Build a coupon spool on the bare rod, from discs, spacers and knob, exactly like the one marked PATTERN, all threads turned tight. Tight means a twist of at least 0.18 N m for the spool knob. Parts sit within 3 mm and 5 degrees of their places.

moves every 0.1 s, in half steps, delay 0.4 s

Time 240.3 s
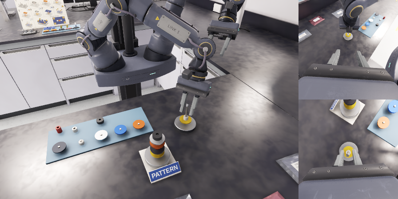C539 R533614370481593469415500553026e478525412 L564580418459567438416500555053e553495508

R370500468500506502500
R372500468500506500503
R370500468500506500500
R372500470500506500504
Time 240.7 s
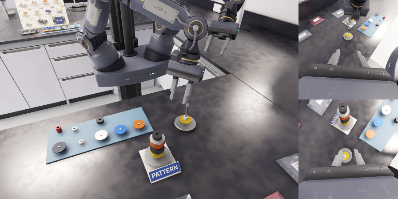C539 R521599367480593469416500554036e466514414 L564580418459567438417500555053e553495508

R370502470500506500500
R368504468500506500503
R374510470500506500500
R374518470500506502503
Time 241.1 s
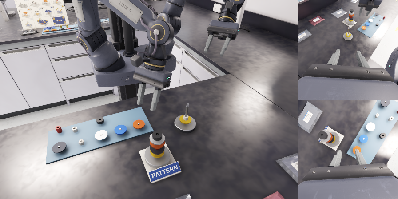C539 R493600360479593470418500557043e447507413 L564580418459567438417500555053e553495508

R381528472500506502500
R385538471500506500503
R391546473
R395550475500504500500
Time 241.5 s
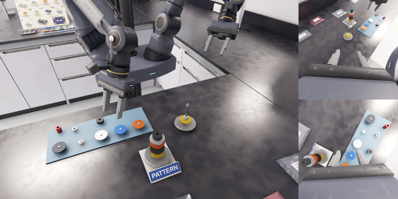C539 R466601353478593471421500561050e432503416 L564580418459567438417500555053e553495508

R403550479498504500500
R415544480498504500503
R439532487500504500500
R460520492
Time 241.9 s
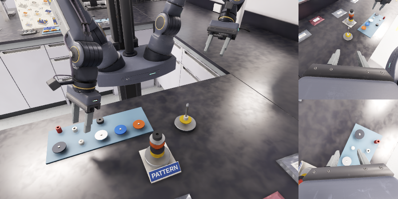C539 R441609346476593472423500564056e423505414 L564580418459567438416500555053e553495508

R480508497
R494500500
hold
hold
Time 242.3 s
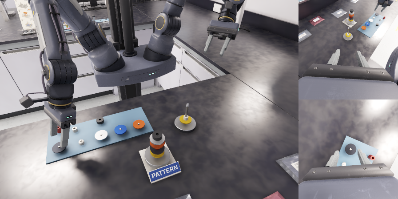C539 R423619342476593473425500566059e418509410 L564580418459567438416500555053e553495508

hold
hold
hold
R502498502
hold
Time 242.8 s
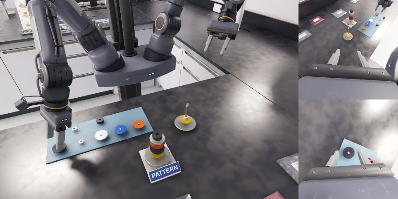C539 R420620341475593472425500566059e417509409 L564580418459567438416500555053e553495508

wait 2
R498518502
R498536504
R498542504
R500534502
R500518502
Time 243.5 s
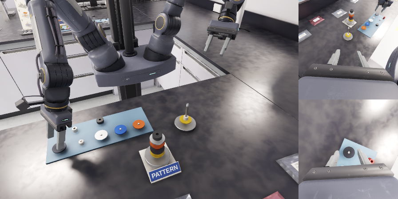C539 R421620341475593472425500566059e417509409 L564580418459567438416500555053e553495508

hold
hold
R500498502500500500477
hold
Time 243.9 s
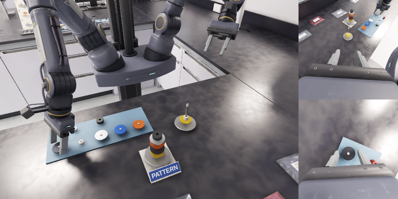C539 R420628342475593473425500566059e419513405 L564580418459567438416500555053e553495508

hold
hold
hold
hold
hold
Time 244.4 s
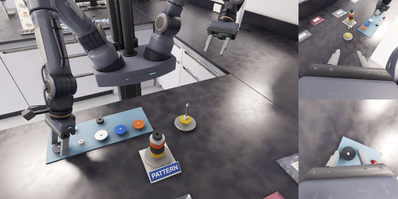C539 R421629342475593473425500566059e420513404 L564580418459567438416500555053e553495508

hold
R498482502
R500462502
R510446506
R528436509
R559434517500498500500
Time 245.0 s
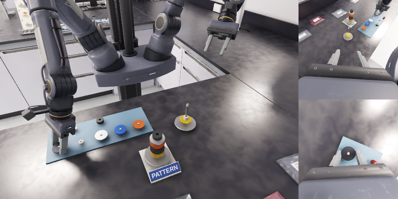C539 R421629342475593473425500566045e420513404 L564580418459567438416500555053e553495508

R591436524500494500500
R605440527
R609442529500496500500
R612448531500494500500
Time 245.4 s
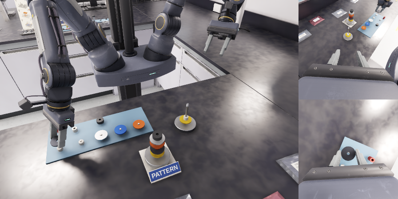C539 R423619342475593472425500566045e418508410 L564580418459567438416500555053e553495508

R616458531500494500500
R620474530500494500500
R624484532500494500500
R624492532500494500500
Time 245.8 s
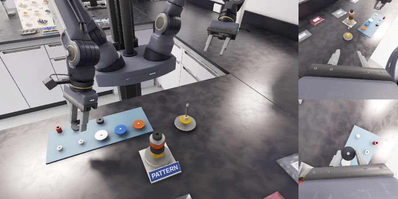C539 R445605348476593471423500564045e423504416 L564580418459567438416500555053e553495508

R622498532500492500500
R624500534500492498500
R620500532500494498500
R620500530500494500500
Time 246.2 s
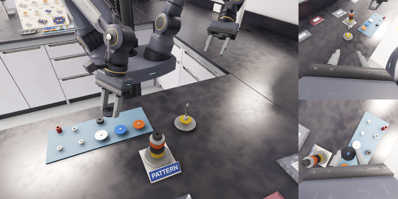C539 R471599354477593470420500560045e434503416 L564580418459567438416500555053e553495508

R618500530500494500500
R609506529500494498500
R595512525
R577514520
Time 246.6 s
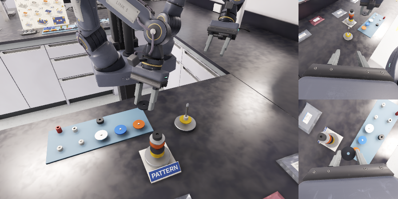C539 R498599361479593470417500556045e450508413 L564580418459567438416500555053e553495508

R561514517
R543512514
R526508509
R510502504
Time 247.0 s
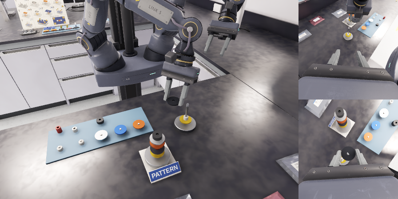C539 R522601367480593469415499553045e467515413 L564580418459567438416500555053e553495508

R502500502
hold
hold
hold
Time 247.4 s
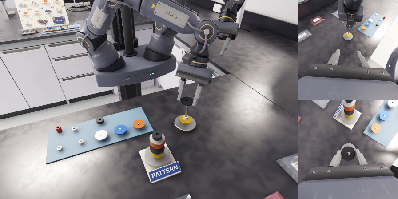C539 R533603370480593469415500553045e475521414 L564580418459567438416500555053e553495508

hold
R494498500
hold
R494498500
R496498500
hold
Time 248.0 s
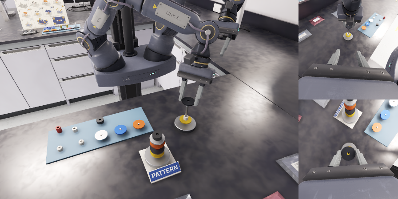C539 R533604370481593469415500553045e476521414 L564580418459567438416500555053e553495508

hold
R498500502
R498506502
R498510502
R498510500
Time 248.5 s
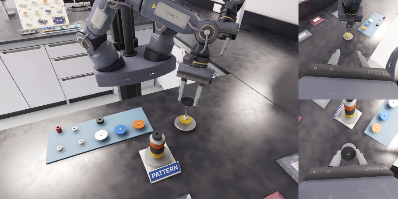C539 R533604370481593469415500553045e475521414 L564580418459567438416500555053e553495508

R498508500
R498508502
hold
hold
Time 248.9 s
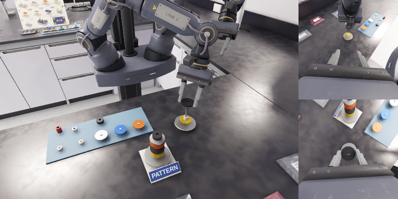C539 R533605370480593469415500553045e476521414 L564580418459567438416500555053e553495508

R498500500
R498516500
R498534500
R496548502
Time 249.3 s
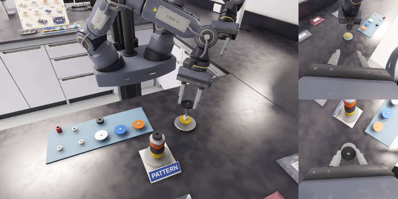C539 R533607370480593469415500553045e476522413 L564580418459567438416500555053e553495508

R496554502
R498548500498498500500
R498534500498498500510
R498514502500500500509
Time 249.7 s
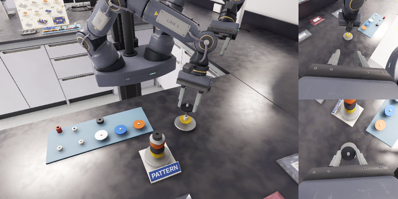C539 R533612370480593469415500553045e478524413 L564580418459567438416500555053e553495508

hold
R498498502
hold
hold
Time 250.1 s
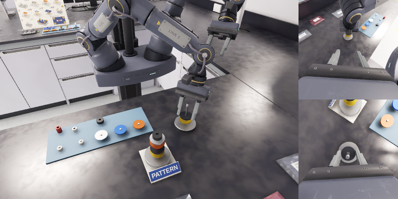C539 R533622370480593468415500552045e480528411 L564580418459567438416500555053e553495508

R498498500
hold
hold
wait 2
R498476502
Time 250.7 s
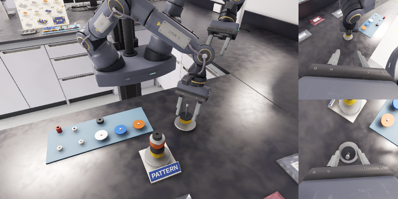C539 R533622370480593468415500552054e480528411 L564580418459567438416500555053e553495508

R498448502500500500504
R498420502
R490410500
R456422498500504500500
R418444496500508500500
R386472493500510500495
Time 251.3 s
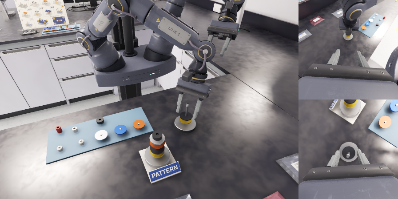C539 R533616370480593468415500552054e479526412 L564580418459567438416500555053e553495508

R367490492500510500492
R365500492500510500500
R363502493500512500494
R364502495500512500500
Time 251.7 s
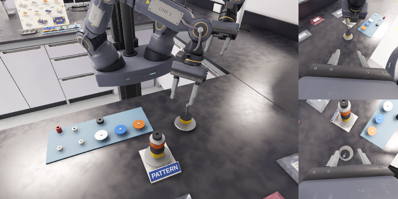C539 R525600370480593469416500554058e469516414 L564580418459567438417500555053e553495508

R364500494500512500496
R366500494500512502500
R363502492502512502497
R367510492502510500500
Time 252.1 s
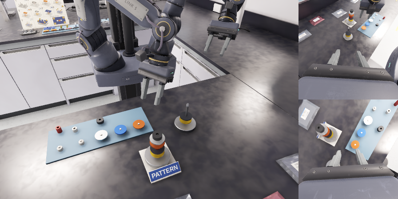C539 R496600368478593470421500561047e449505416 L564580418459567438417500555053e553495508

R368518494500510500497
R374528496500510500500
R384538496500510500497
R388546493500510502500
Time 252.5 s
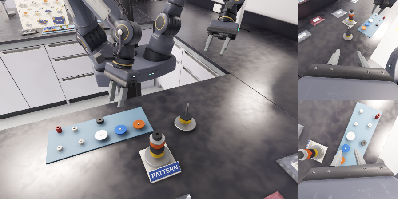C539 R467600366475593473426500568040e431500421 L564580418459567438417500555053e553495508

R394552495500510502500
R400552497500508500500
R410546498498506500497
R432534497498506500500
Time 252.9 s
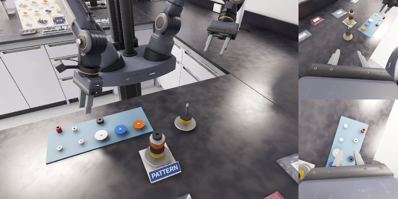C539 R439607364473593475432500573034e420499425 L564580418459567438417500555053e553495508

R458522498
R480510501
R494500502
hold
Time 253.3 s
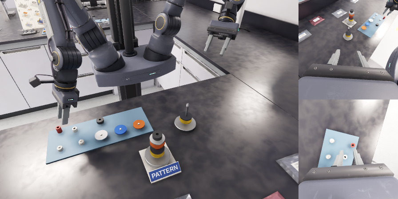C539 R417618363471593477436500577031e416501422 L564580418459567438416500555053e553495508

hold
hold
hold
R500500502
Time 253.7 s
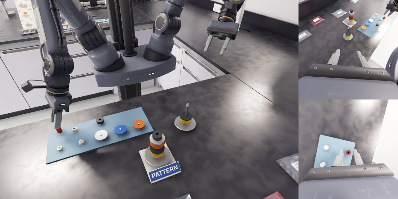C539 R412621363471593477438500578031e415502420 L564580418459567438416500555053e553495508

R502500502
hold
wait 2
R498518502
R498536500
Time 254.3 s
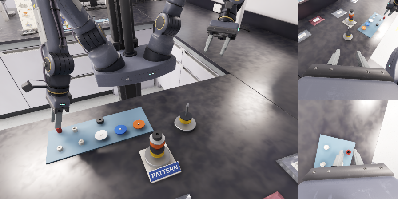C539 R412621363471593477437500578031e415502420 L564580418459567438416500555053e553495508

R498540500
R498532502
R498520502
hold
hold
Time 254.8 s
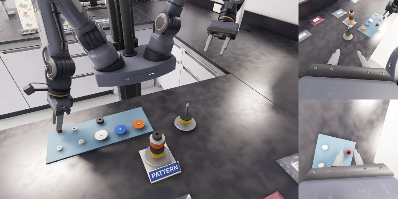C539 R412625363471593477438500578031e417504416 L564580418459567438416500555053e553495508

R500498502500500500478
hold
hold
hold
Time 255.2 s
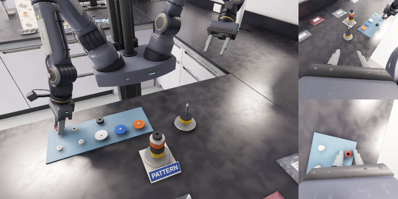C539 R412630363471593477438500578031e418507413 L564580418459567438416500555053e553495508

hold
hold
hold
hold
R500480502
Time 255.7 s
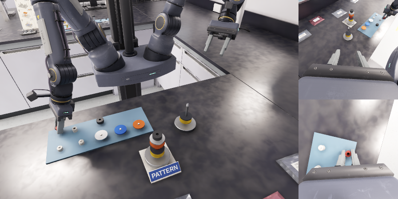C539 R412630363471593477437500578017e418507413 L564580418459567438416500555053e553495508

R502460502
R512442503
R530432505500498500500
R564428505500494500500
R596428505500492500500
R608432507500492500500
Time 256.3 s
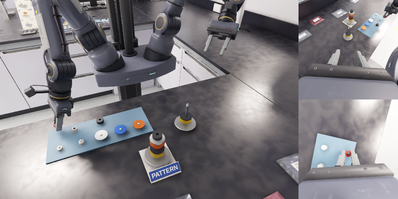C539 R412624363471593477438500578017e417505416 L564580418459567438416500555053e553495508

R615432509500492500500
R617444508500490500500
R625456508500488500500
R629472508500488500500
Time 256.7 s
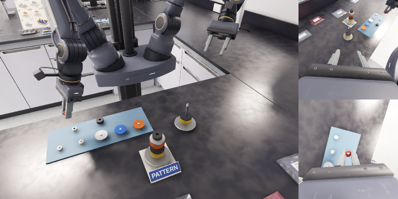C539 R428609364472593475434500575017e416499425 L564580418459567438416500555053e553495508

R631486510500486500500
R631494510500486500500
R633498510500486498500
R631500510500488498500
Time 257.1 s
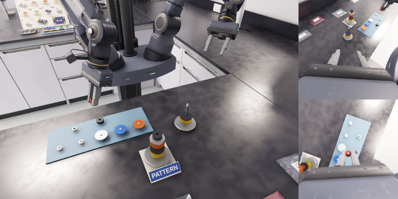C539 R455598365474593473428500570017e422498426 L564580418459567438416500555053e553495508

R633500510500486498500
R635500510500486500500
R631500508500488500500
R616506506498490498500
